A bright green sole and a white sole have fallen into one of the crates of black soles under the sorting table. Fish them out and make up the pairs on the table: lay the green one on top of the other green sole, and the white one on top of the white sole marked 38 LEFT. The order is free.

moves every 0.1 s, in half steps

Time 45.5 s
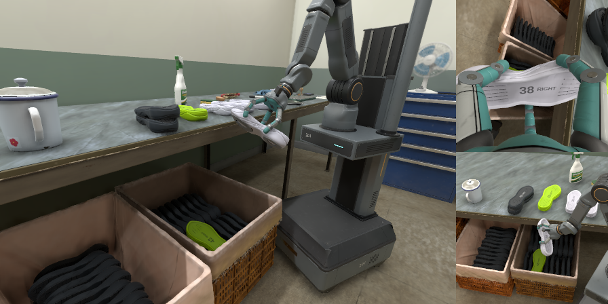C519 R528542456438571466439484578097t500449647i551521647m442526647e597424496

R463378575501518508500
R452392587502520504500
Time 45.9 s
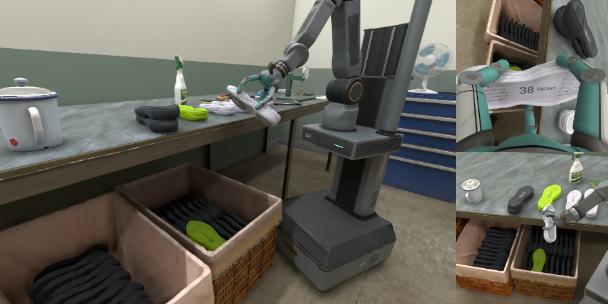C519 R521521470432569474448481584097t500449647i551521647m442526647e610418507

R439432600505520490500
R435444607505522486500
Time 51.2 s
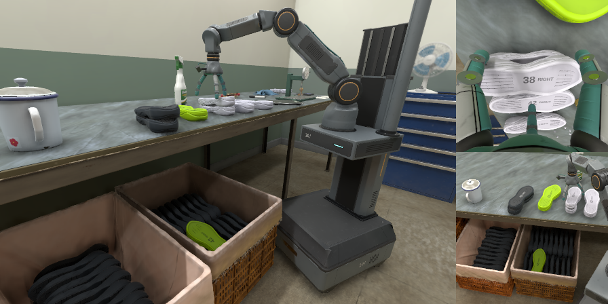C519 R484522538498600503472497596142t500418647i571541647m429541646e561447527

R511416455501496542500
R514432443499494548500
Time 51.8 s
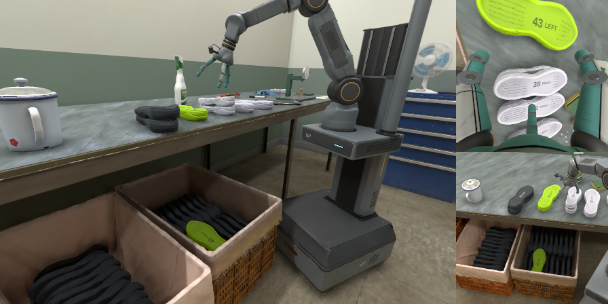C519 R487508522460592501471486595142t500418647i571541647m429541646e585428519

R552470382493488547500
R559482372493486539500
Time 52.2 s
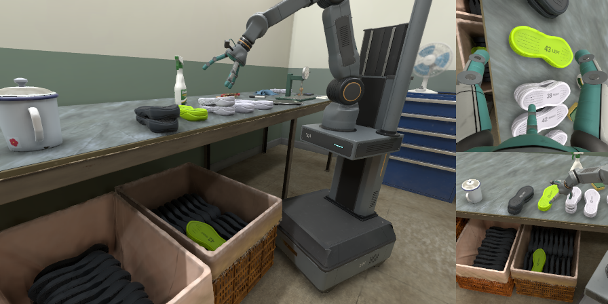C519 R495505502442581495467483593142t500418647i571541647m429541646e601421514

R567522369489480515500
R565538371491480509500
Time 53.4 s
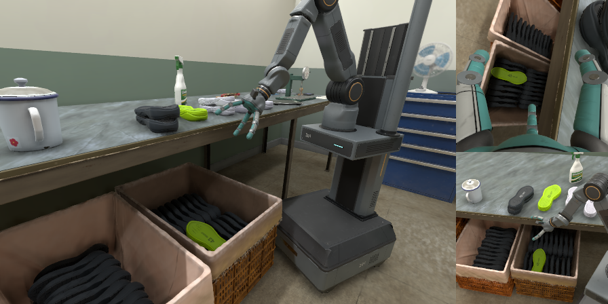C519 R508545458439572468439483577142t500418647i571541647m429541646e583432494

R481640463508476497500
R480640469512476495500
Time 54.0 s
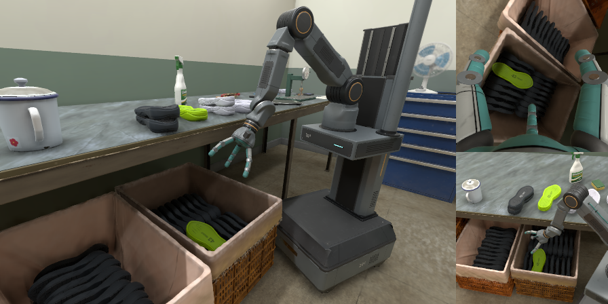C519 R503582450451579464423479560142t500418647i571541647m429541646e560456484

R478642495525480482500
R476640502531480480500
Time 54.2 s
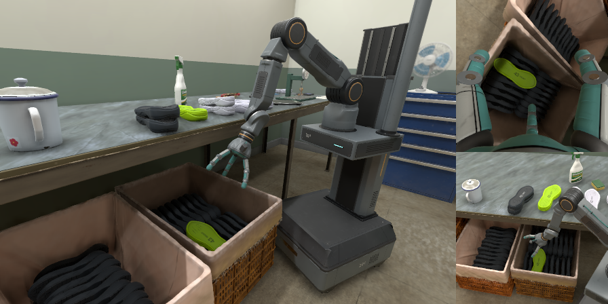C519 R502590450455583466420479556142t500418647i571541647m429541646e555464482

R474640508535482480500
R475634516539486479500
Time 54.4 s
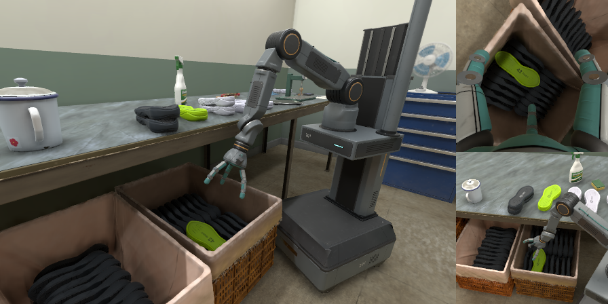C519 R499605451464589474415479548142t500418647i571541647m429541646e551473480

R475628522543490481500
R476618526541492485500
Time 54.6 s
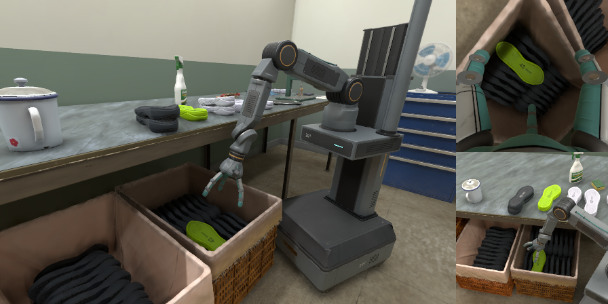C519 R498615453469594483412479543142t500418647i571541647m429541646e548483478

R478610528539494489500
R478608532536494492500
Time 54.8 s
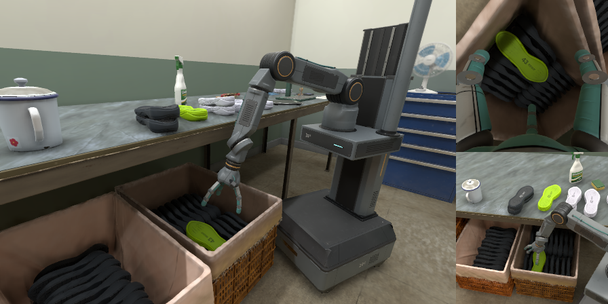C519 R496624455473596492411478539142t500418647i571541647m429541646e546491476

R480610533532494496500
R484616533526494496500
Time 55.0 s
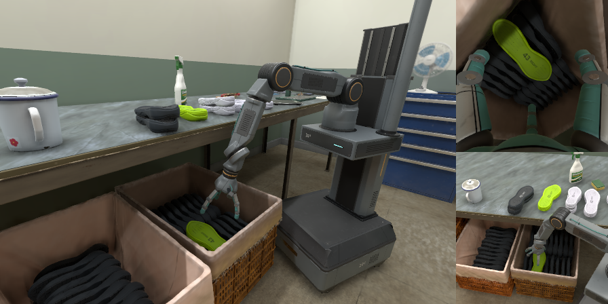C519 R495633458475597500410476536142t500418647i571541647m429541646e545500474

R490620533520492495500
R494616530512492495500
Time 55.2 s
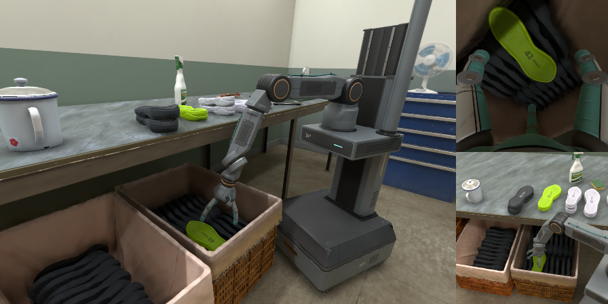C519 R494643460476597505409476532142t500418647i571541647m429541646e544510474

R496608528506492496500
R498590524502494496500
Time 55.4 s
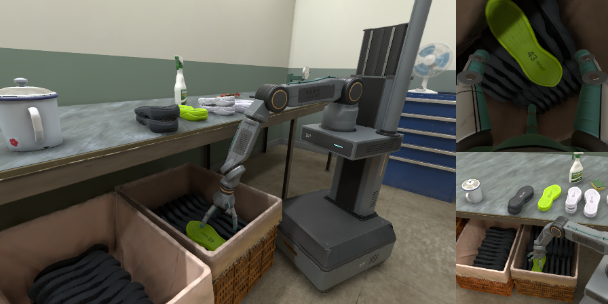C519 R494651463477597506408477530142t500418647i571541647m429541646e544520475

R499570520
R501546512498496498500
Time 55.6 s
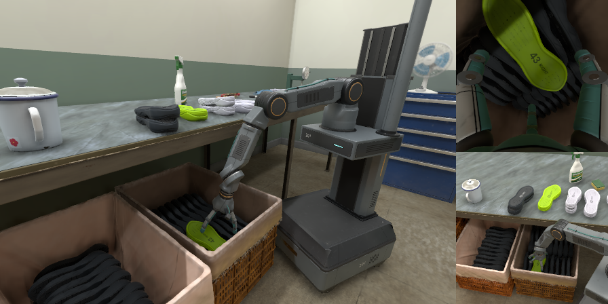C519 R494657464478597506407478529142t500418647i571541647m429541646e544527477

hold
hold
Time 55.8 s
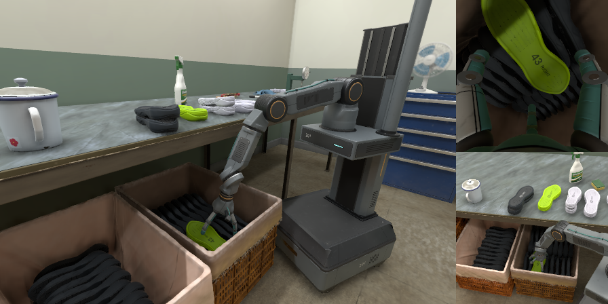C519 R494659465479598505407478528142t500418647i571541647m429541646e544529477

R500500502500500500500
hold
hold
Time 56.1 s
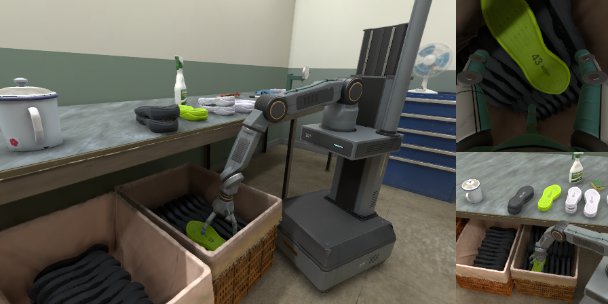C519 R494659465479598505407478529142t500418647i571541647m429541646e544530478

R500514500
R500534500
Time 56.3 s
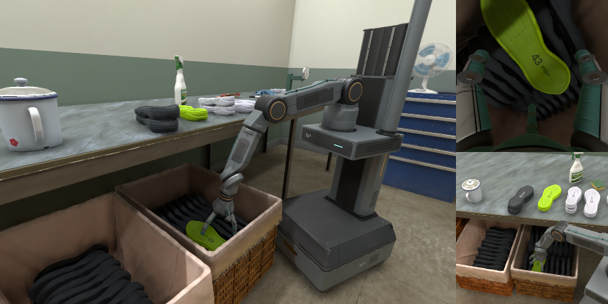C519 R494659465479598505407478529142t500418647i571541647m429541646e544530478

R500560500
R500578502
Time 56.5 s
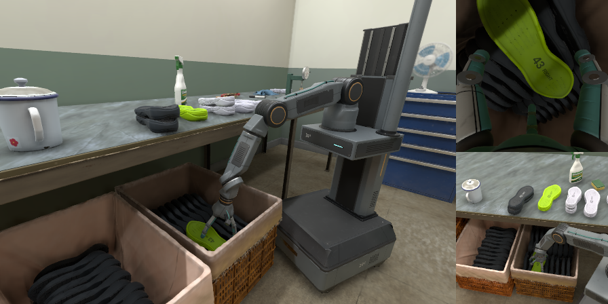C519 R494663465479598505407478529142t500418647i571541647m429541646e545535478

R500582502500500502500
R500576502
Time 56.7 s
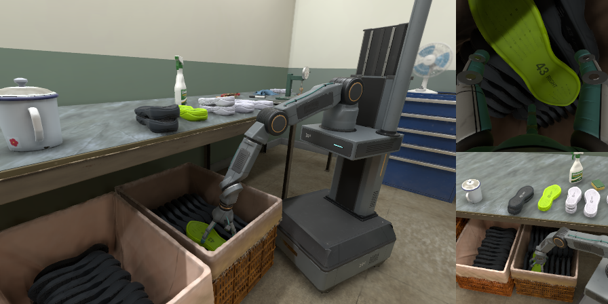C519 R494670465479598506407478529142t500418647i571541647m429541646e547543479

R500564500
R502554500
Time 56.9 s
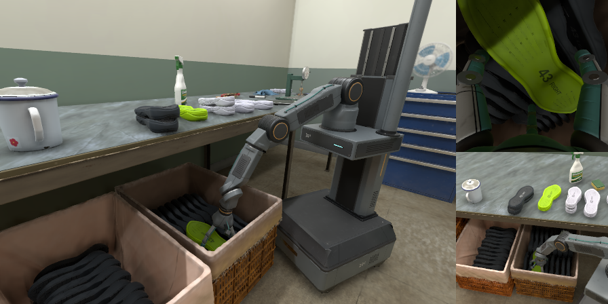C519 R494677465478597506407478529142t500418647i571541647m429541646e549550480

R502536500
hold
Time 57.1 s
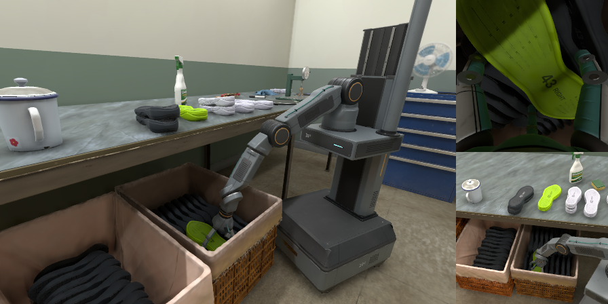C519 R494680465478597506407478529142t500418647i571541647m429541646e551556481

hold
Rt500505500i495497500m505497500
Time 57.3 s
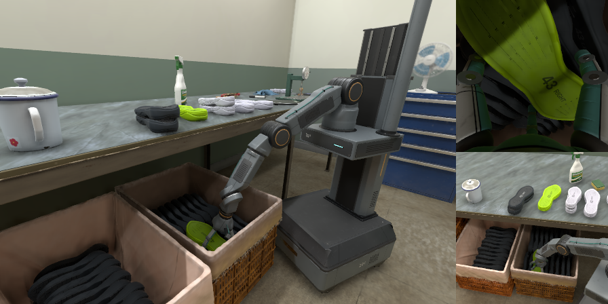C519 R494680465478597506407477529142t500419647i571541647m429541646e552557481

hold
Rt500505500
Rt500503500i496498500m504498500
Rt500503500i496498500m504498500
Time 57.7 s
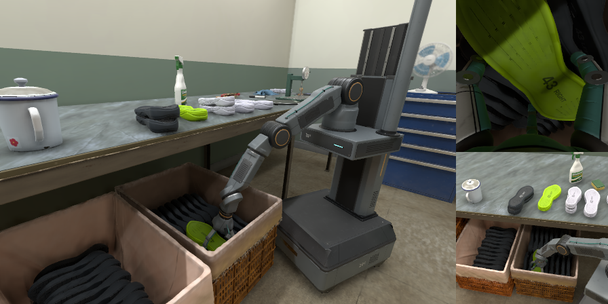C519 R494680465478597506407477529134t500425647i565537647m435537647e552557481

Rt500503500i496498500m504497500
Rt500503500i496498500m504498500
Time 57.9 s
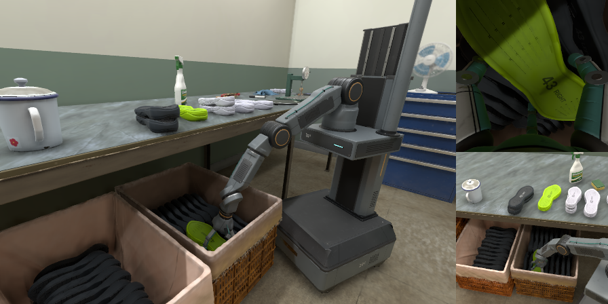C519 R494680465478597506407477529127t500427647i561536647m439535647e552557481

Rt500503500i496498500m504498500
Rt500503500i501500500m504498500
Rt500498500m505498500
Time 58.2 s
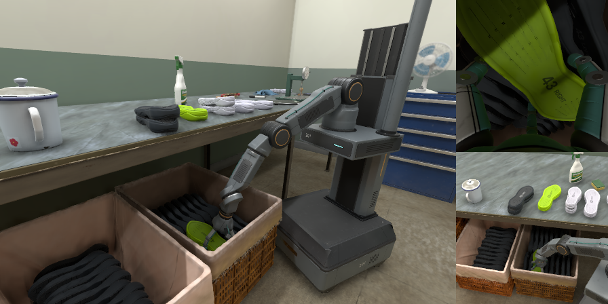C519 R494680465478597506407477529125t500429647i562536647m440534646e552557481

Rt500498500m505497500
Rm505497500
Ri499500500m505497500
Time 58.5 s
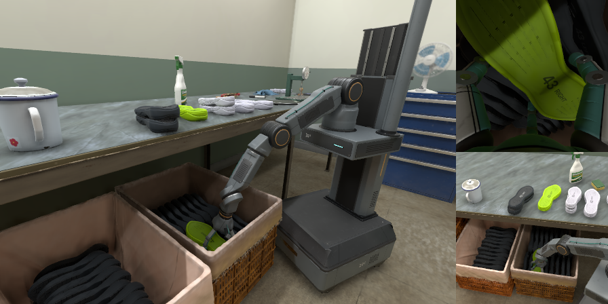C519 R494680465478597506407477529125t500426647i563536646m444532646e552557481

Ri499500500m506497500
hold
R500498500m506497501
Rm506497501
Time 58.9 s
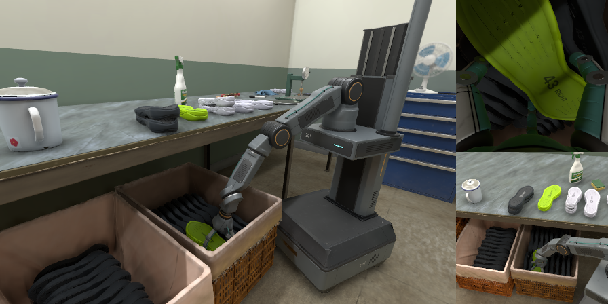C519 R494680465478597506407477529124t500426647i564536646m445531646e552557481

hold
hold
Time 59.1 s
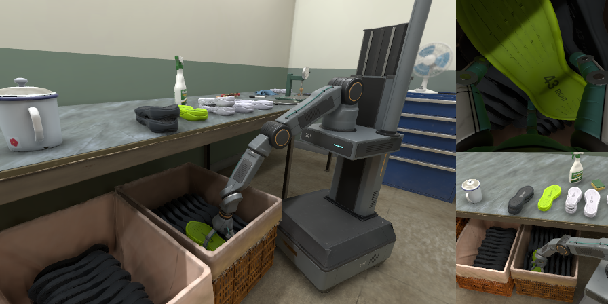C519 R494680465478597506407477529123t500426647i564537646m446531646e552557481

hold
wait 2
Rt500509501i490495503m509495501
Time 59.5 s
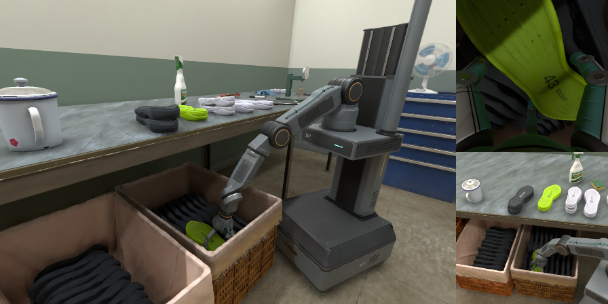C519 R494680465478597506407477529123t500427647i565537646m447530646e552557481

Rt500516501i480489503m518490500
Rt500521501i472485502m525486498
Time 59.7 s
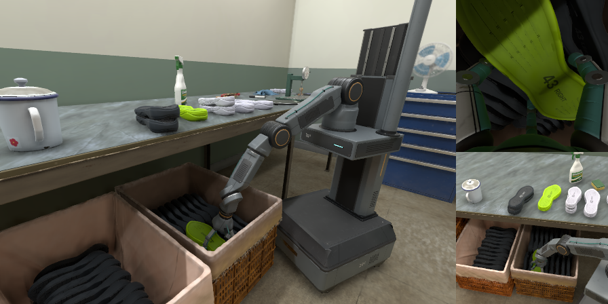C519 R494680465478597506407477529114t500436648i562535647m447528647e552557481

Ri474486502
Rt500514500i473485501m526488497
hold
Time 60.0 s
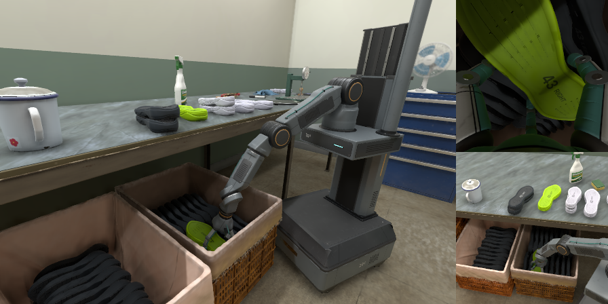C519 R494680465478597506407477529111t500438648i561535647m448527647e552557481

hold
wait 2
R500482502
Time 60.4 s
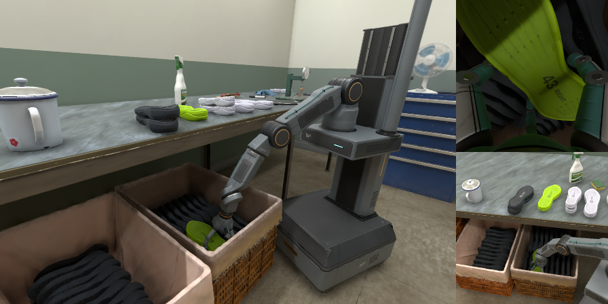C519 R494680465478597505407477529111t500438648i561535647m448527647e552557481

R498464504
R494436504
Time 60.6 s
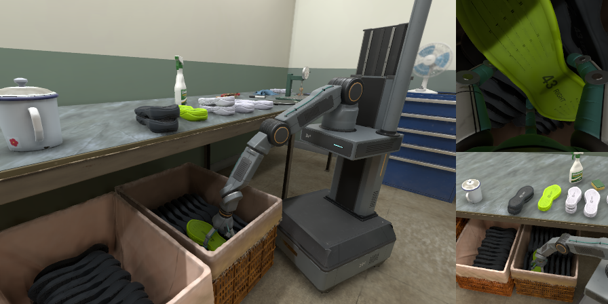C519 R494678465478597506407477529110t500439648i561534647m448525646e551555481

R488414505502500502500
R478392505506502506500
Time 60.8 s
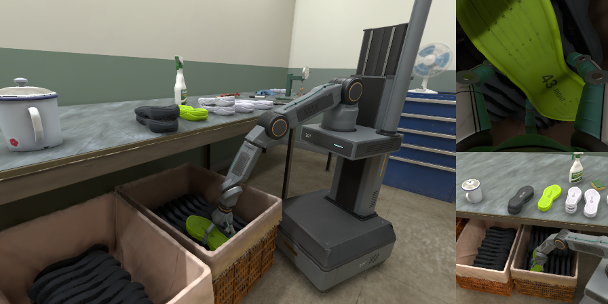C519 R493671466477597506407477528109t500439648i562533647m448524646e548547480

R472378504511504511500
R468372498513506515500
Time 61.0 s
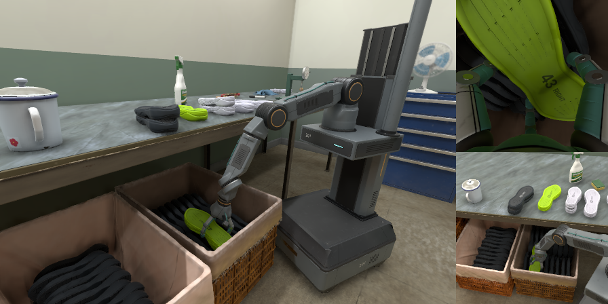C519 R491664466476597508408474529109t500439648i562533647m448524646e545538478

R470378494513506517500
R474398494511504515500
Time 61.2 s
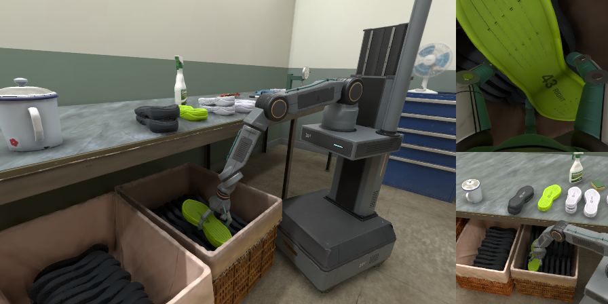C519 R488655466471595512409469529109t500439648i562533647m449524646e544528476

R480422493509504513500
R488450495
